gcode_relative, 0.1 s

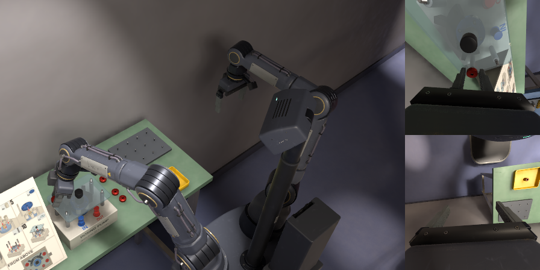R 396 -243 256, 0 0 -100, 0 100 0, 110. L 470 439 144, 15 27 -95, -87 49 0, 32. Base. Camera -464 889 1479, 46 -54 -71, -67 -73 12

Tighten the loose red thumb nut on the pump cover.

T2 G91 G1 X0.6 Y-0.1 Z0.5 A0.0 B0.1 C12.7 S31.6
